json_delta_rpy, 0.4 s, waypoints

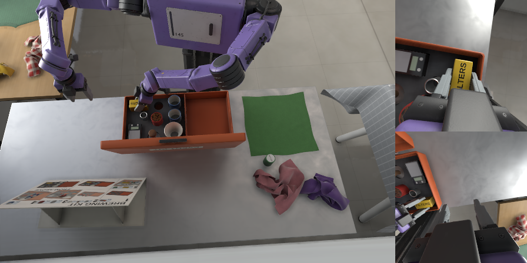R 410 -402 212, 0 0 -100, 26 -97 0, 59. L 322 -229 56, 14 -48 -87, -97 -24 -2, 44. Base. Camera 858 156 1111, -39 -8 -92, -19 98 -1

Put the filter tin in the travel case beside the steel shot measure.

{"right": {"position": {"x": -0.3, "y": 0.0, "z": 0.0}, "rotation": {"roll": 0.3, "pitch": 0.3, "yaw": 0.3}}, "left": {"position": {"x": -0.5, "y": 0.5, "z": -7.1}, "rotation": {"roll": 0.3, "pitch": 0.1, "yaw": 0.0}, "grip": 0.44}, "base": {"forward": -0.1, "left": 0.0, "turn_left": 0.0}}
